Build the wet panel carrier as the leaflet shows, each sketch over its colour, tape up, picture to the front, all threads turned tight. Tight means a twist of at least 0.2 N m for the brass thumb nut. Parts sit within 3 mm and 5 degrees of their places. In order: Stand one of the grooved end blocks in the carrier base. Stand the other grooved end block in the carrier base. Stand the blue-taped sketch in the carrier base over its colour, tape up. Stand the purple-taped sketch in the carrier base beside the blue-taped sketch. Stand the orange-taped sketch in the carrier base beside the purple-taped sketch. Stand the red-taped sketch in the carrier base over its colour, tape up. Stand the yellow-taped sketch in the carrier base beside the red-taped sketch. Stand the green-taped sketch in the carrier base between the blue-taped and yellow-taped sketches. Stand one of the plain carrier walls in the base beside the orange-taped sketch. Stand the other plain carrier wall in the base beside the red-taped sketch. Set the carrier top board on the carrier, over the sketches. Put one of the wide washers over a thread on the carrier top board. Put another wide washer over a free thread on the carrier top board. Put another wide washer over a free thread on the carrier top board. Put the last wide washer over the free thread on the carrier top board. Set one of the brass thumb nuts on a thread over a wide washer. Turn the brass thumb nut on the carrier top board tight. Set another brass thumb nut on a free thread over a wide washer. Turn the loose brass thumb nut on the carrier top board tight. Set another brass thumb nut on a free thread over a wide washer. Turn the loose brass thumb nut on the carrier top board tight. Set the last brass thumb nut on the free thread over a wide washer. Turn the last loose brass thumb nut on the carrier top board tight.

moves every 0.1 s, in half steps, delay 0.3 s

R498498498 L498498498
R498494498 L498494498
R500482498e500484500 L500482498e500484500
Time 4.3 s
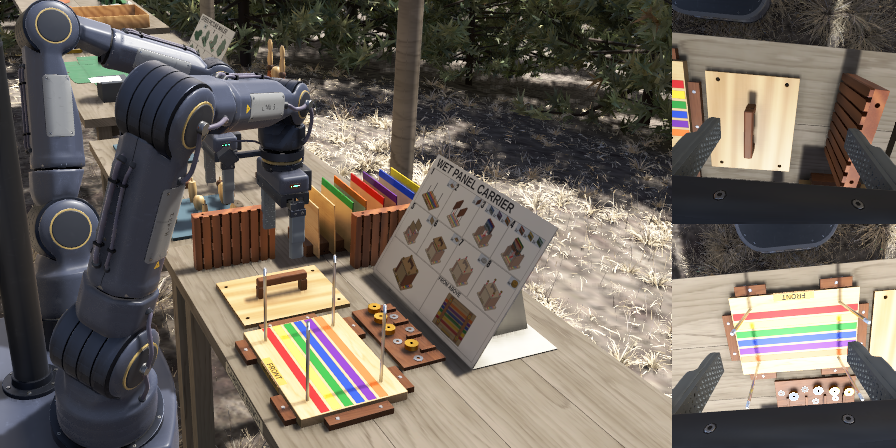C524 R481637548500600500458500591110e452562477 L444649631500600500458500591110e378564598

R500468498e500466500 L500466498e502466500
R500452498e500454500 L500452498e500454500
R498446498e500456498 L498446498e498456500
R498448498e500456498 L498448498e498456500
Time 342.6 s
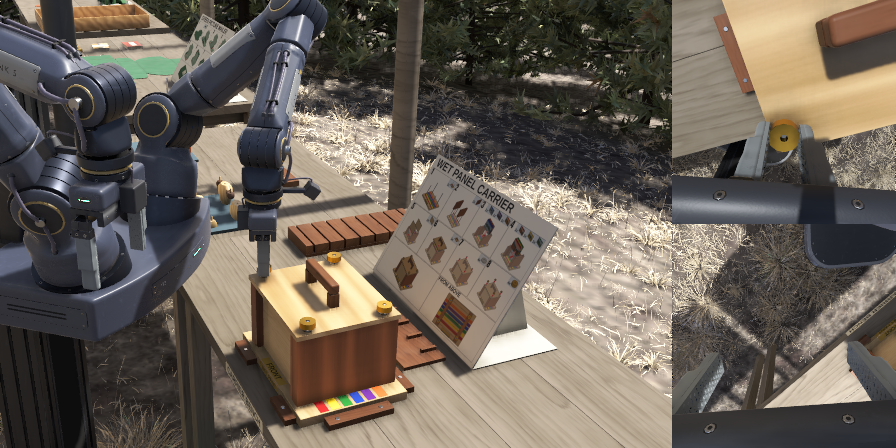C524 R430620490500600500527500596110e360542519 L471666577500600499496499400024e483562641

L498500502500504500500
hold
L498500502500498500510
L498500502500490500500
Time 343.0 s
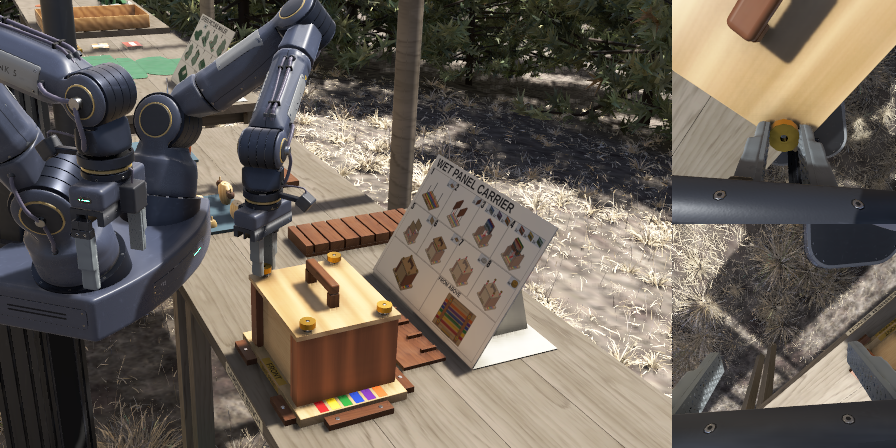C524 R430620490500600500527500596110e360542519 L471666577500600500446500416024e486567643

L498500502500474500500
L498500502500436500500
L498498502500402500500
L498498502500380500500e477472486
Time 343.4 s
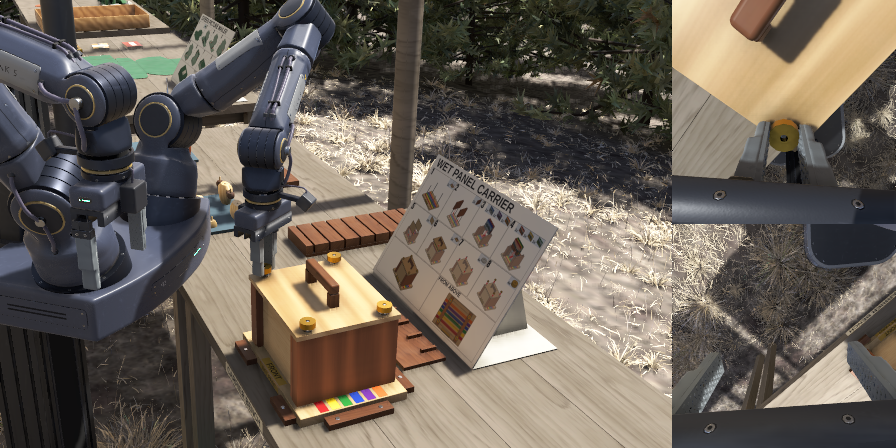C524 R430620490500600500527500596110e360542519 L471666578500600500451500413031e486566643

L498498502500376500500
L498500502500376500500
L498498502500378500500
L498498502500378500500
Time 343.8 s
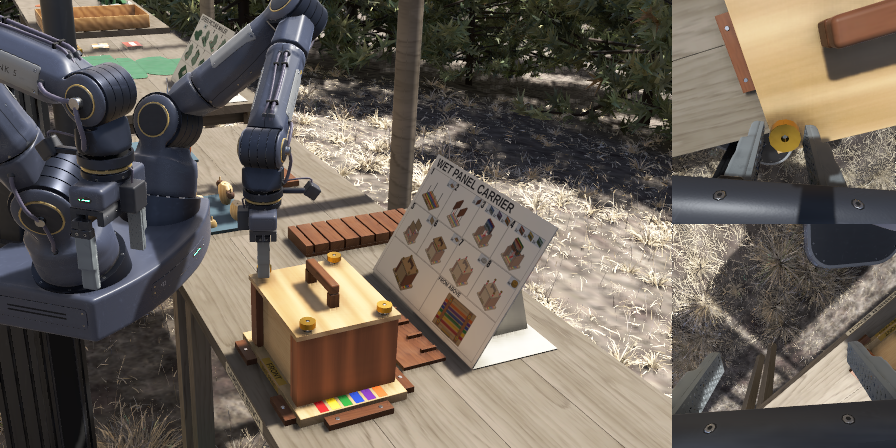C524 R430620490500600500527500596110e360542519 L471666578500600500519500402034e482562640

L500498502502378500500
L498498502502376500500e474478478
L498498500500374498500
L498500502500376498500
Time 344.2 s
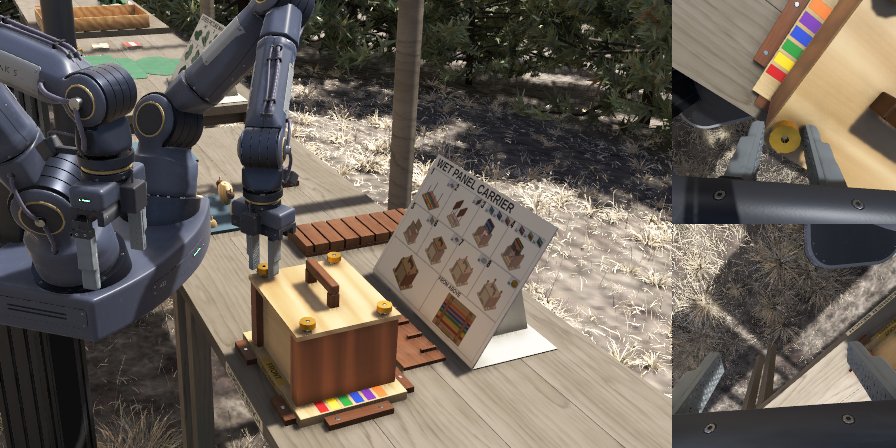C524 R430620490500600500527500596110e360542519 L471666578500600500587500452034e476556636

L498500502500378500500
L498498502500378500500
L498498502500378500500
L498498502500378500500
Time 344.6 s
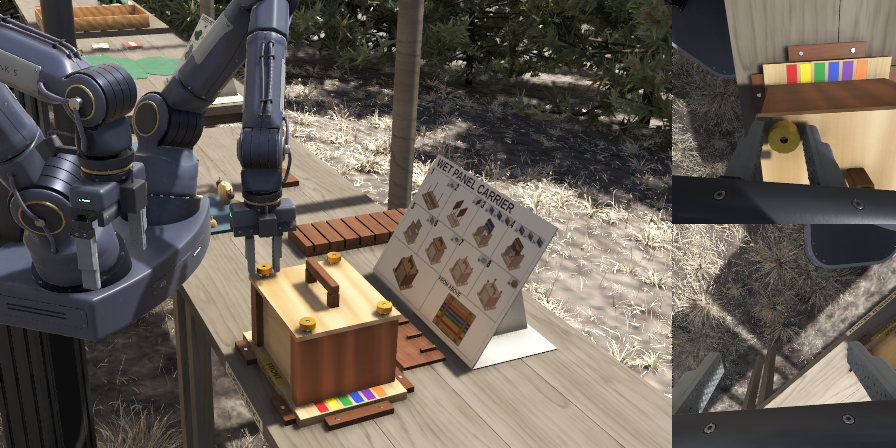C524 R430620490500600500527500596110e360542519 L471666578500600500592499539034e470551631

L498498502500376500500
L498498502500376500500e468488478
L498500502500378498500
L498500502500378498500
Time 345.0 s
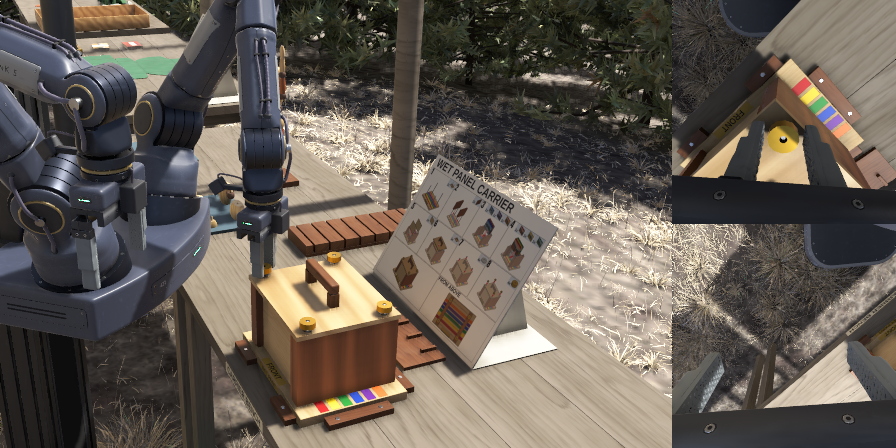C524 R430620490500600500527500596110e360542519 L471666578500600501528499596034e463547626

L498498502500378500500
L498498502500376500500
L500500502500378500500
L498500502500376498500e466494472
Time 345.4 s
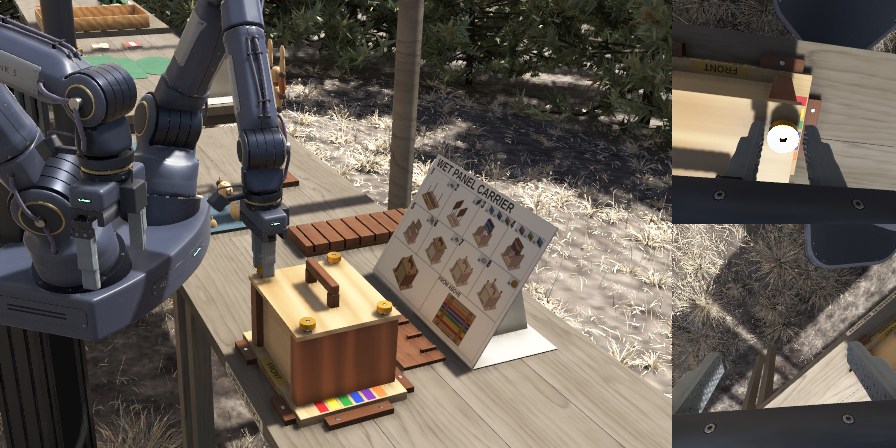C524 R430620490500600500527500596110e360542519 L471666578500600500444500583034e456544621

L498498502500384498466
L498498502500418500500
L500500502500454500500
L500500502500482500500
